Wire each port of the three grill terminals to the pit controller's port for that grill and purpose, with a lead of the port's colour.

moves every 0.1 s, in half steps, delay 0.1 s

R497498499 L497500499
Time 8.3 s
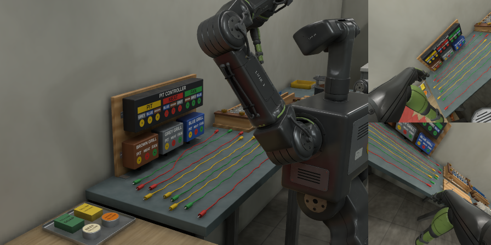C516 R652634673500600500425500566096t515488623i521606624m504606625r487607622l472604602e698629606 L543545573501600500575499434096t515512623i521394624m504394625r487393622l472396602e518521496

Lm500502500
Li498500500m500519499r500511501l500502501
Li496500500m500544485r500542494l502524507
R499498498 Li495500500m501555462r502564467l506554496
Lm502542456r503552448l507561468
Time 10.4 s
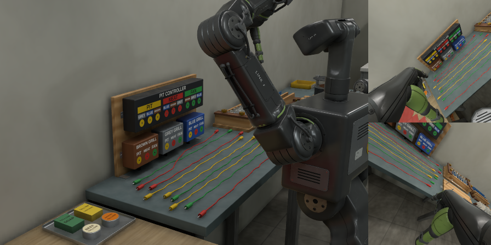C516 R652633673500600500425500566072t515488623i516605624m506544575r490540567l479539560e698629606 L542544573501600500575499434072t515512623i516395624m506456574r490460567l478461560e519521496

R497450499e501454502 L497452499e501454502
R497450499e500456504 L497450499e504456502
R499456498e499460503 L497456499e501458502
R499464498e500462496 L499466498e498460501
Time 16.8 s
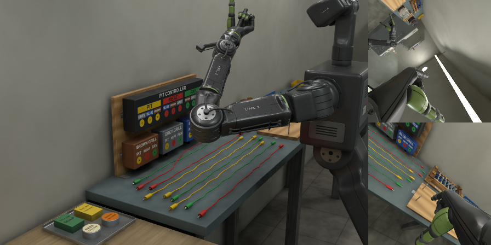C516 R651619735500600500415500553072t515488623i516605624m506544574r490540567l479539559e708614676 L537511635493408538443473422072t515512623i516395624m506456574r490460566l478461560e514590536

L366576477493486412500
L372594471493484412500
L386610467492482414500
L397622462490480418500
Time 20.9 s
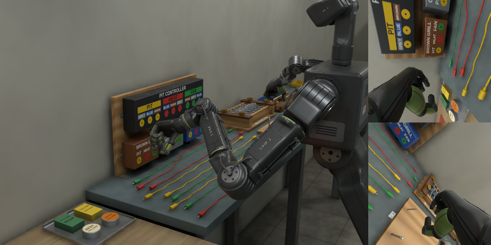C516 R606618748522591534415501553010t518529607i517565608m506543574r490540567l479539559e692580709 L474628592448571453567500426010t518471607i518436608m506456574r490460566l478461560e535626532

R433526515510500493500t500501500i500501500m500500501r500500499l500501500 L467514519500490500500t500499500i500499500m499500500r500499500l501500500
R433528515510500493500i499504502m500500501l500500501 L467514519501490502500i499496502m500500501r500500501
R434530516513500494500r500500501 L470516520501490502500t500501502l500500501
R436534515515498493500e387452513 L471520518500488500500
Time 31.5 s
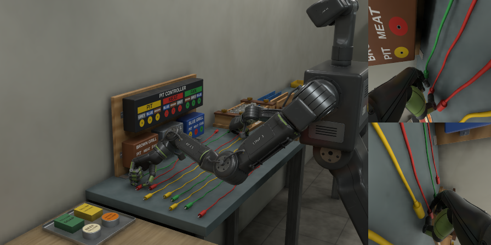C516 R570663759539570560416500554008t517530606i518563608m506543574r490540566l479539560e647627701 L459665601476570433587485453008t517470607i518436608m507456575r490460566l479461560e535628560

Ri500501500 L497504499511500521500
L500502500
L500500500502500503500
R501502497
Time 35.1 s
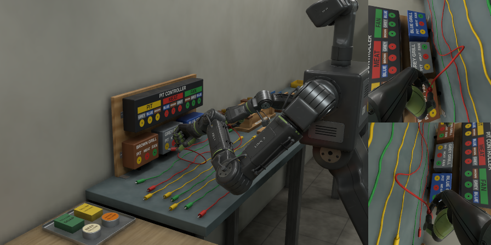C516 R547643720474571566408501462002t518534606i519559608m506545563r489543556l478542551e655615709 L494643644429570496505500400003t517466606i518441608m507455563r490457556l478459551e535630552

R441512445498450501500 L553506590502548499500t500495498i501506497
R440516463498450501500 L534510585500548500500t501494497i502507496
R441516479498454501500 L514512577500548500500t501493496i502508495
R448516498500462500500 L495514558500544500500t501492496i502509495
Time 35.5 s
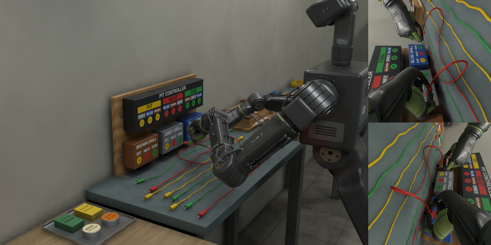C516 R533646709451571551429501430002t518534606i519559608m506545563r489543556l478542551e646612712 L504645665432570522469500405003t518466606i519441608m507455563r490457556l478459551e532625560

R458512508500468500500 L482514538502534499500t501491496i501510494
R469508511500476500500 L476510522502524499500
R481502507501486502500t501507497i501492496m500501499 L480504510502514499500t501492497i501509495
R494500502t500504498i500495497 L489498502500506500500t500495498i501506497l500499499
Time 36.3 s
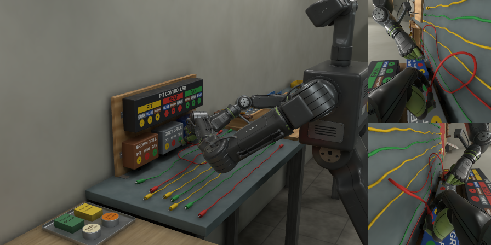C516 R523649710440571538447500415003t518534606i518559608m506546562r489543556l478542551e638610712 L500649675440571538447500415003t518466606i518441608m507455563r490457556l478458551e527619563

hold
R500498496
hold
hold
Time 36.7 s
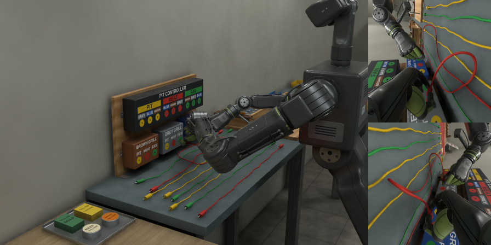C516 R523649710440571538447500415003t518534606i519559608m506546562r489543556l478542551e638610712 L500649675440571538447500415003t518466606i518442608m507455563r490457556l478458550e527619563

R495494503 L496500498500502500500
R489492509500498500500 L490502499
R486490511 L486504500500502500500
R485490514500498500500 L487504501500504500500
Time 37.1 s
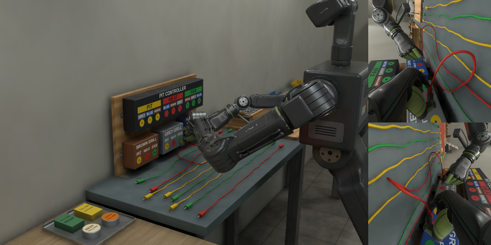C516 R522649711440571537447500415003t518534606i519559608m506546562r489543556l478542551e637610712 L499649675441571538446500416003t518466606i518442608m507455563r490457556l478458550e527618563

R487490513 L487504499
R488492510501498502500 L488504500501502502500
R491494508 L491502501
R493496504 L494498502
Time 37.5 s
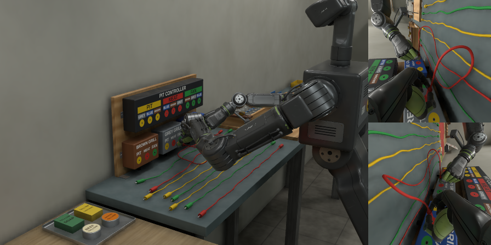C516 R518647715439571536449500414003t518534606i519559608m506546562r489543556l478542551e633609711 L495651676441570540444500417003t518466606i518442608m507455563r490457556l478458550e526617565

R494496502 L496496500
R496496500 L496496500
R496496500 L496496500
R496496500 L496496500
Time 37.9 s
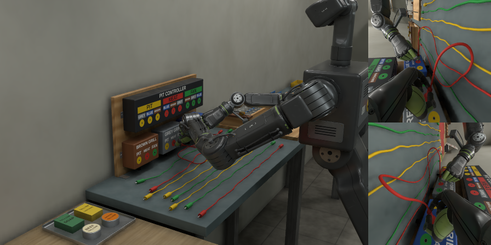C516 R517647716439571536449500414003t518534606i519559608m506546562r489543556l478542551e631609711 L494651676441570540444500417003t518466606i518442608m507455563r490457556l478458550e526617566

hold
Rt501505498i500495497 Lt499495498i501506497
Rt501506498i500494497 Lt499494498
Ri501493496 Lt500493497i502508496
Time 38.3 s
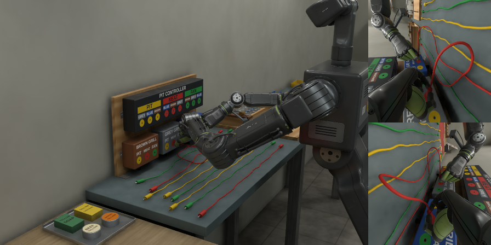C516 R517647716439571536449500414003t518534606i519559608m506546562r489543556l478542551e631609711 L494651676441570540444500417003t518466606i518442608m507455563r490457556l478458550e526616566

R500498500t501508497i502492496 Lt500492496
Rt501511495i502489494m500499501 Lt500489494i502511493l501501501
R498498501t502519490i504483489r500500501l501499501 L498496501t501481490i503518488m500500501r500500501
Rt503523485i505479485 Lt502477486i504521484
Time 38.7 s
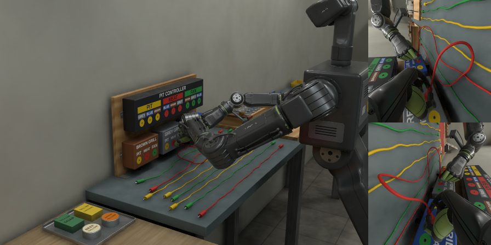C516 R517647716439571536449500414003t519534606i518558607m506545563r489543556l478542551e631610710 L494651676441570540444500417003t518466606i518442608m507455563r490457556l478458551e526616566

R495498503i505479485l501500500 L494498502
R492498505t502524485i505478485r500500499 L492498503t502476485i505522484m500500499r500499499
R491498508 L492498503
R492500510t501524484m500500499l500500499
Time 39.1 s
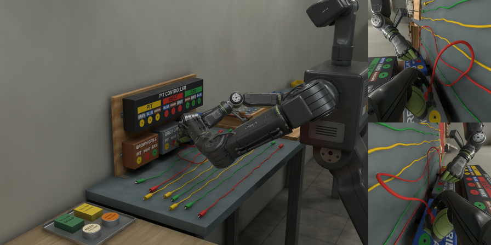C516 R516647716439571536449500414002t520534607i518558607m506545563r490543557l478542552e630610710 L493650677441570540444500417003t519466606i519442608m507455564r490457557l478459551e526616567

R492498510
R489498509
R490498511
hold
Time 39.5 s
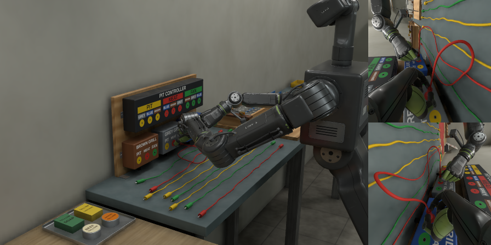C516 R515647717439571536449500414002t521535607i518558607m506545562r490543556l478542551e628610710 L493651677441570540444500417002t519466607i518442608m507455563r490457556l478459551e526616567

hold
hold
L496498500
L491498501
L489498502
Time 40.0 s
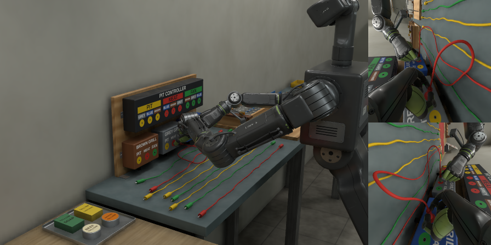C516 R515647717439571535450500414002t522535606i518558607m506545562r490543556l478542551e628610710 L493651677441570540444500417002t519466607i518442608m507455563r490457556l478459551e526616567

Rt498523485 L488500503500500500500
L486500504
L486498504
hold
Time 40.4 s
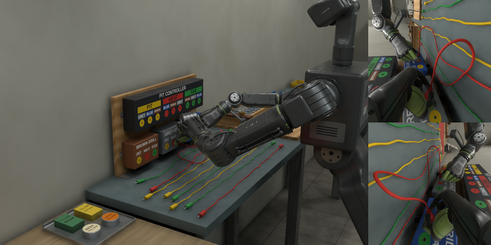C516 R515647717439571535450500414002t521535607i518558608m506545562r490543556l478542551e628610709 L492651677442571540444500417003t520466607i518442607m507455563r490457556l478459551e526615568

hold
R501498502t498518489i503482489 L494498499t499481489i504517489
R507498496t499507497i501493497 L501498494t499493497i501507497
R507498496t501499500i500501500 Lt500501500i500499500
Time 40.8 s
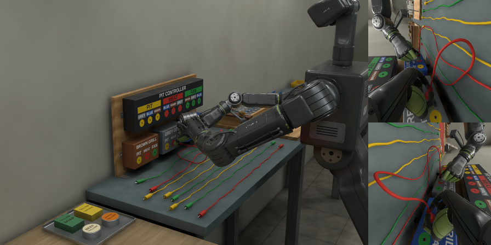C516 R515647717439571536449500414002t521535607i519559608m506545562r490543556l478542551e628610710 L492650677441571540444500417003t520466607i518442607m507455563r490457556l478459551e526615568

R507498496t501496500i499503499 L501500494t501504500i500497500
R511498491504500502500 L508498490501498502500t500503500
R515500486505502504500 L516498487502496503500t500502500
R518498484504502507500t499500500i500501500m500499503r500499502l500499501 L518498488502494503500t499500500i499499500m500500502r500501501l500501501e501508487
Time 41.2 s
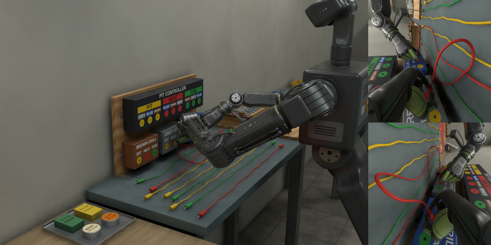C516 R516648716438569537449501414006t521531607i518561607m506545562r490543556l478542551e632610711 L493651677441570540445500417007t520469607i518439608m507455563r490457556l478459551e526617565

R517498486504502507500t498500500m500499506e522500505 L517498489502494503500m500501506r500500503l500501504
R511500491503502505500t497500500m500499508r500498506l501498505 L512500492501496502500t498499500i500499500r500501504l500501503
R504498495m500500506r500499504l501499504 Li500499500m500500506r500501503l501501506
Rt498500500m500500505l501498504 Lm500500506r500503504
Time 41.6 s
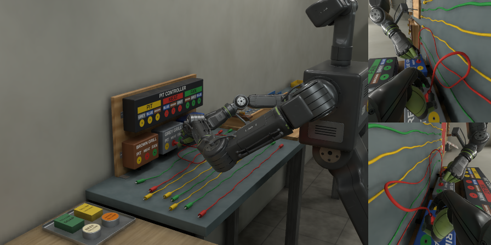C516 R519648714436566540447501415006t519531607i518562608m506543569r490541560l478540554e636610711 L496651675438568538448500415006t519469607i518438608m507456568r490458560l478460555e527618563

Rm500500504r500500502l501499503 Lt499500500r500502504l501501504
Rt499505500i500495500r500499505l500500504 Lt499495500i500505500m500500504r500501505
R502496499 L501498497l500500501
R502498499i500495500r500500503 L501500497
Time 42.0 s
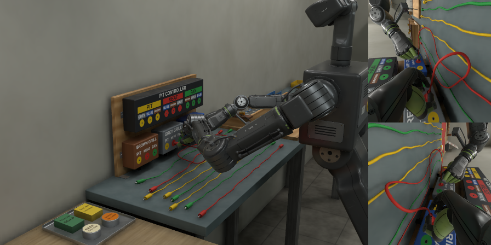C516 R519648714436566540447501415003t517534607i518560608m506543574r490540564l479539558e636610711 L496651675438568538448500415003t517466607i518440608m507456574r490460565l479461559e527618563

Rt500502500i501495500 Li500505500
Ri500495500 Li500505500
R497496499t500501500i501495500 L499498498t500499500i500505500
R496496500t500499499i500498499 L497498499t500501499i500501499
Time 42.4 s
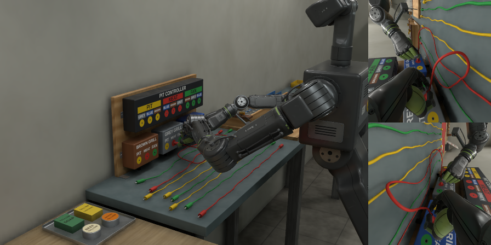C516 R519648715436566540447501415000t517537607i519555608m506543574r490540566l478539559e636610711 L496651675438568538448500415000t517464607i519445608m507456575r490460566l479461559e527618563

R492496503t501503497i501495497m500500499r500500498l501500499 L494498502t501497497i501504497m500500498r500500499l500500499
R489496505t501507496i501493495m500500497r500500497l501500497 L489498505t501493496i502507496m500500497r500500497l501500497
R490496507t501508497i502492496 L486496504t501492497i502508496
R488494510m500500497r500500497 L483496504m500500497r500500497
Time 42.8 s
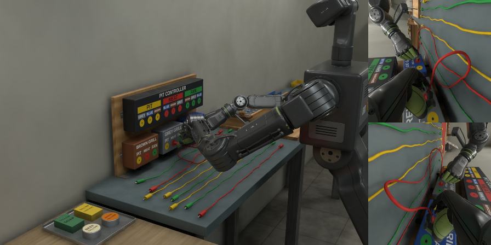C516 R518648715436566540448501415000t518536605i519554607m506543572r490540564l479539558e634610711 L495651676438569538448500415000t519464605i520446607m507456572r490460564l479461558e527618565

R484494513m500500497r500500497l501500498 L480496506m500500497r500500497l501500498
R480496513m500500497l501501498 L478496510m500500497l500500498
R478496514m500500497r500500497l500501498 L473496510m500500497r500500497l500500498
R476496515m500500497l500500498 L475500509m500500497r500500497l500500498
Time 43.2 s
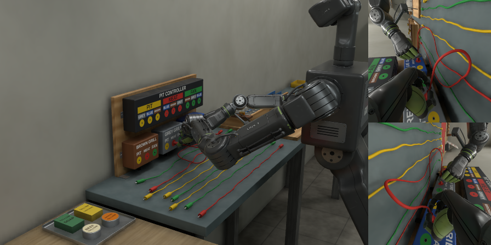C516 R517648716436566540448501415000t519537605i521553607m506543568r490540561l479540555e632611710 L494651676438569538447500415000t520463605i521446607m507456569r490460561l479461555e527617566

Rm500500497r500501497l500500498 L477496508
Lm500500497r500499498l500499498
Rm500501498r500501498l500501498
hold
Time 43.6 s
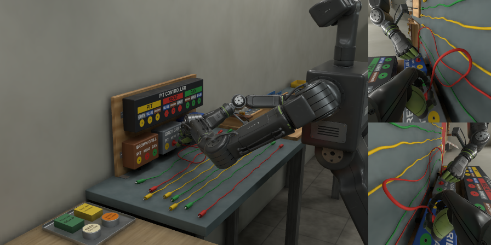C516 R517648716437567539448501415000t520537605i521553607m506544564r490541557l479541552e631611710 L494651676438569538447500415000t520463605i521446607m507456565r490459558l479460552e527616567

R484494513 L478498507m500499498r500499499l500499499
R493494507t498503499i498496498m500500501r500500501l500500501 L487498501t498496499i499504498m500500501r500500501l500500501
R504494500t498497501i498503500m500500506r500501504l501498503 L498498494t498502501i498497500m500500506r500501504l500500503
R513494494t498493503i497509500m500499509r500499505l500499504 L507498488t498506502i498492501m499501509l501503505
R521492489t499492503i498510500 L517494482t498507502i498491501m499501508r500500507l501501506
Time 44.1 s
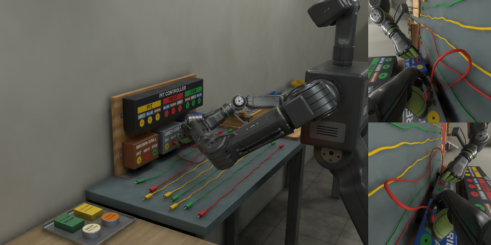C516 R517648716436566540447501415000t518536605i519555607m506544568r490541559l479540554e634610711 L494651676438568538448500415000t519464605i519444607m507456568r490460560l478460554e527618564

R525486484500506500500t499495501i498508500m500500505r500498504l500500502 L532480472t499506501i498492501m500500505r500499504
R527476480498516501500t500498499i499503500l500500502 L543466460t500502500i499497500m500500502r500499503
R533470481497524499500t500500499r500500502 L554460436r500500502l500500501
R535470484497532499500r500500502l500500502 L560462416501498497500
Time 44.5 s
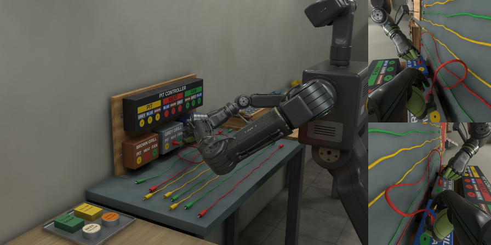C516 R522645714440566545440500420009t517530606i518564607m506544574r490539564l478540557e641609713 L501647669438568538448500415009t518470607i518436608m506457574r490459565l479461559e527620555

R537470491497536499500r500501501 L551470410502484492500
R538476499499536498500r500501501 L537478414504470483500
R541480509499536498500l501499502 L526484419505460478500
R544484517498538501500l501500501 L517486423505456475500
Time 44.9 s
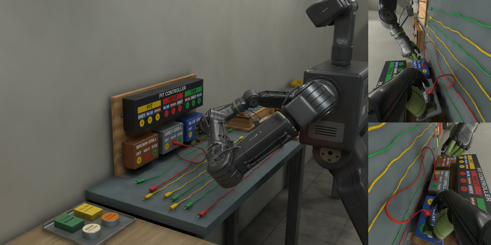C516 R532639714454567558421500438009t517530606i518564607m506544574r490540565l478540558e647612712 L511641650438573531461506408009t518470607i518436608m506457574r491460566l479461560e531625540

R545488521498538501500 L506490425505454475500
R544492524499538498500 L494494428505452475500
R543496527499536498500 L483496433504452473500
R543500529500536500500 L472498435504454473500
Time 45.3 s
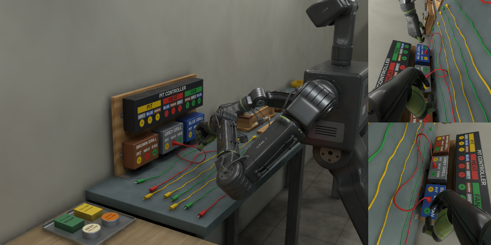C516 R542638719472568568407499463009t517530606i518564607m506544574r490540566l479539559e652615710 L511640634446583513497514401009t518470607i518436608m506457574r491460566l479461560e536628532

R541502531500538500500 L461502440505454475500
R541504531499538498500e507506496 L454502447505454475500
R539508532499536498500 L444504453505454475500
R539512534499536498500 L433508460505454475500
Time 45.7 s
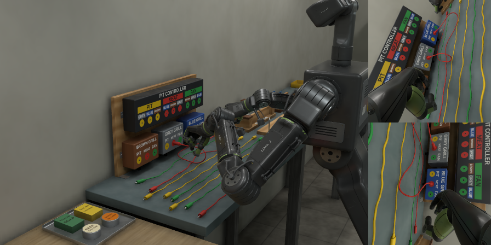C516 R551639726490569572401498487009t517530606i518564607m506544574r490540566l479539559e653617709 L504640622459591502529515406009t518470607i518436608m506457574r491460566l479461560e538629529

R535516532499536498500 L425510465505454475500
R534518530500536500500 L421510470506454477500
R530520528500538500500 L417514478506454477500
R525522524499538498500 L413518483505456478500
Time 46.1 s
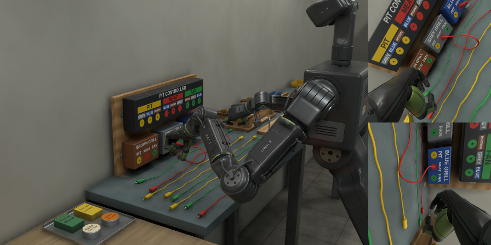C516 R561643734512570571402498519009t517530606i518564607m506544574r490540566l479539559e653620706 L487644613480598494566509426009t518470607i518436608m506457574r491460566l479461560e536628534

R520526523499536498500 L406522487502464482500
R515528519500534500500 L405528493503474486500
R512528511500532500500 L415534498503486493500
R506526506500526500500 L431538500
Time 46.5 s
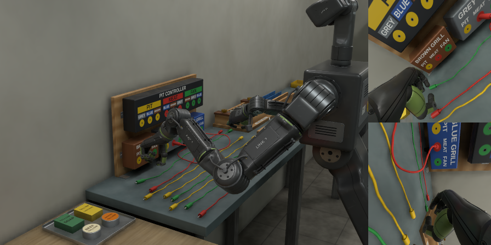C516 R565649738531571563411499545009t517530606i518564607m506544574r490540566l479539559e647625702 L467650612496600493583499444009t518470607i518436608m506457574r491460566l479461560e531625544

R504518502500518500500 L456536502
R503512501500512500500 L478528502
R502504499500508500500 L493516500
R502500499 L502504499499500503500
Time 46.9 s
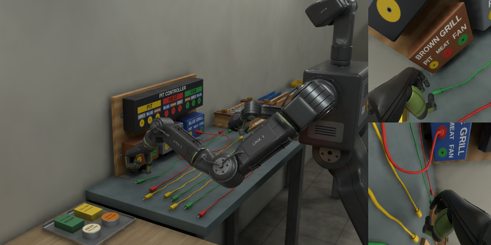C516 R566653739539571559417499555009t517530606i518564607m506544574r490540566l479539559e644627700 L458657612496600493583499445009t518470607i518436608m506457574r491460566l479461560e530624546

hold
hold
hold
hold
R503498501
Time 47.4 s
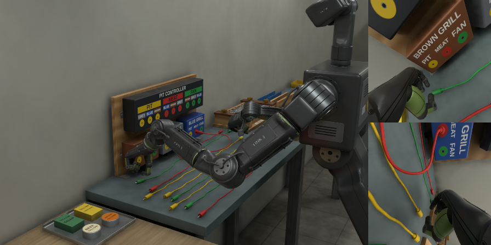C516 R566654739540571558418500557009t517530606i518564607m506544574r490540566l479539559e644627700 L458658612495600493583500445009t518470607i518436608m506457574r491460566l479461560e531625546

L501496502
R503498501
L502498499
hold
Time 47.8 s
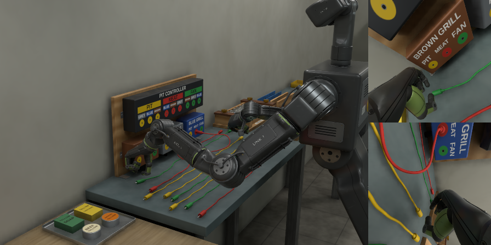C516 R566654739540571558418500557009t517530606i518564607m506544574r490540566l479539559e644627700 L458658612495600493583500445009t518470607i518436608m506457574r491460566l479461560e531625547

hold
L516496492496502505500
L531494485488504510500
L545494481479508519500
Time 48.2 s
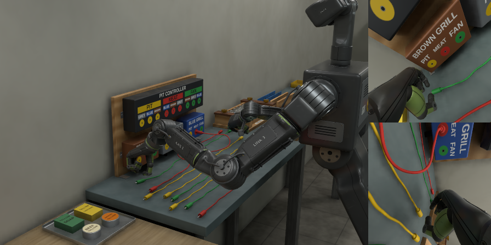C516 R566654739540571558417500557009t517530606i518564607m506544574r490540566l479539559e644627700 L461658611491599489582501443009t518470607i518436608m506457574r491460566l479461560e532626544

L552494478471512526500
L544496483468514528500
L526496493467514526500
L505498508467514526500
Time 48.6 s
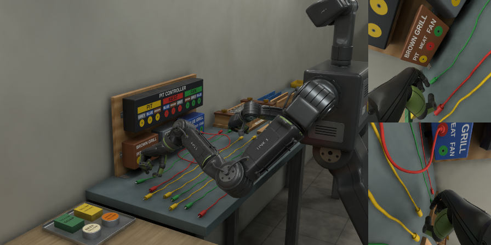C516 R567654739540571558418500557009t517530606i518564607m506544574r490540566l479539559e644627700 L469657607470590469576503435009t518470607i518436608m506457574r491460566l479461560e535628539

L487498520467514526500
L477500524470512524500
L475500521477510520500
L479500516485508514500
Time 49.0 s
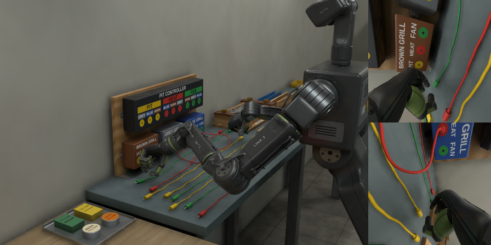C516 R566654739540571558417500556009t517530606i518564607m506544574r490540566l479539559e644627700 L464656611452575454569500428009t518470607i518436608m506457574r491460566l479461560e533627545

L485500510491504508500
L493500504
hold
hold
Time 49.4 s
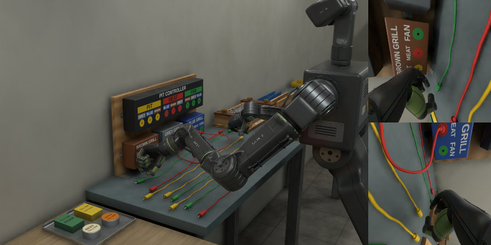C516 R566654739540571558417500556009t517530606i518564607m506544574r490540566l479539559e644627700 L462657612448571452568500426009t518470607i518436608m506457574r491460566l479461560e532627547

hold
R501514502500494500500 L489514502501502502500
R503532505500492500500 L480530506
R505536504500494500500 L486534504
R503530501 L491532501
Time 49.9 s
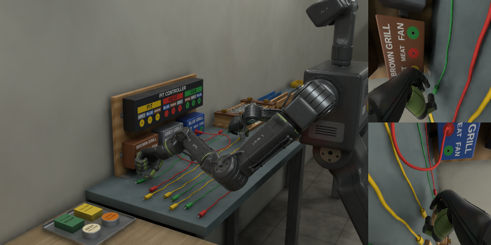C516 R567659740537571560415500553009t517530606i518564607m506544574r490540566l479539559e646628699 L460661613447571454567501425007t518470607i518439607m506457574r491460566l479461560e533627548

R499524498 L491528501
R497514499 L492520503i500496501
R497504499
R502502499 L502500499i499497500
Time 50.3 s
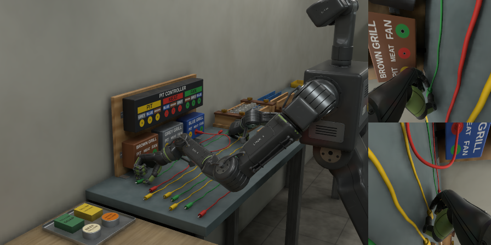C516 R566663740537571560415500553008t517530606i518564607m506544574r490540566l479539559e646629699 L458666613447571453567501425008t517469606i518437608m506457574r491460566l479461560e534628550

Ri500500501
hold
Rt502500501
Rt501505501i500495501 Lt501496501i500503501
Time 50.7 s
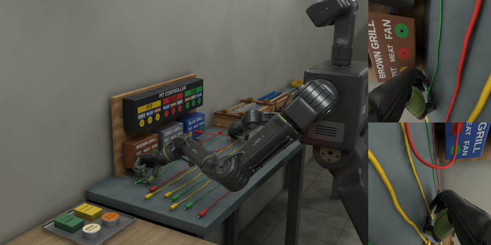C516 R566663740537571560415499553008t517530606i518564607m506544574r490540566l479539559e646629699 L458666613447571453567500425007t517469606i518436607m506457574r491460566l479461560e534628550

Rt501505500 Li500504501
R503500501i501495500 L502496499
Ri501494500 Li501505500
Rt500499499i500498499 Lt500501499i500502499
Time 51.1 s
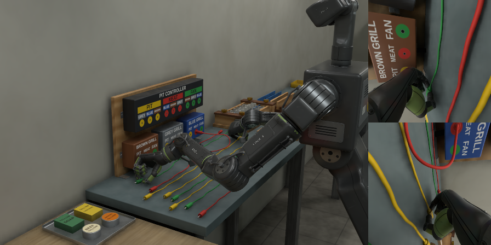C516 R566662741537571560415499553003t517534607i518560608m506544574r490540566l479539559e646629699 L458666613447571453567501426003t517466607i518439609m506457574r491460566l479461560e534628550

Rt501502497i501495497m500500498r500500498l500500499 Lt501498497i501505497m500500498r500500498l500500499
Rt501507496i501493495m500500497r500500497l500500497 Lt501494496i501507496m500500497r500500497l500500497
Rt501508496i501492496m500500497 Lt501496498i501504498m500500497l501500497
Rt501508497i502491497m500500497r500500497 Lm500500497r500500497
